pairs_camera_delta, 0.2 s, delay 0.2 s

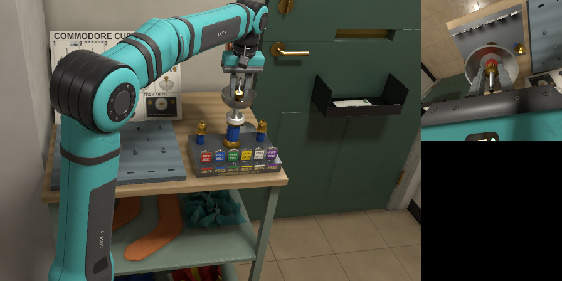R 80 -138 1260, -8 82 57, -99 1 -16, 27. Camera 1590, 8 -82 -57

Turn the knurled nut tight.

position x=+0 y=+0 z=+0 rotation rx=-4.7 ry=+47.6 rz=+32.9 grip=-6
